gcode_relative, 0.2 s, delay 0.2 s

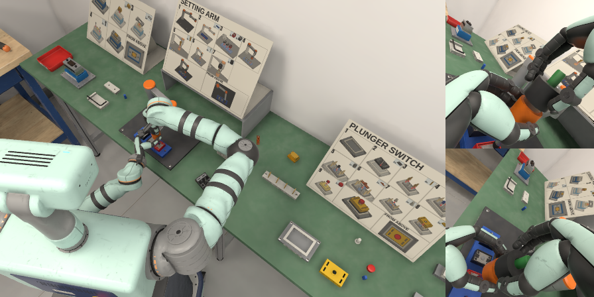R 497 10 153, -1 -1 -100, 73 68 -1, 42, tips 12 12 104, 20 66 106, 6 67 105. L 497 7 110, 77 -63 -9, -64 -77 0, 25, tips 12 -19 104, 21 -58 105, 4 -57 105. Base. Camera -136 -354 1089, 53 9 -85, 16 -99 0

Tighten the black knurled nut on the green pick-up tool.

T1 G91 G1 X0.2 Y0.1 Z0.3 A0.0 B-0.1 C22.9 S42.4
T2 G91 G1 X0.0 Y0.0 Z0.0 A0.0 B0.0 C0.0 S10.4
